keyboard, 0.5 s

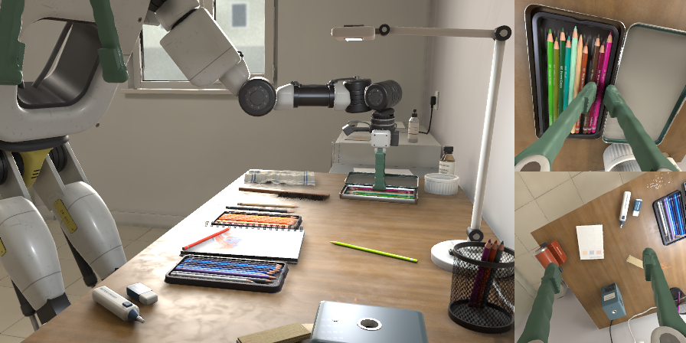R -202 -1 526, 0 100 0, 48 0 88, 124. L 343 302 1321, 4 99 14, 31 -14 94, 13. Camera 332, 0 20 98, 100 0 0

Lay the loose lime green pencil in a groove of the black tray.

L> a20 r27 s53 k1 e2
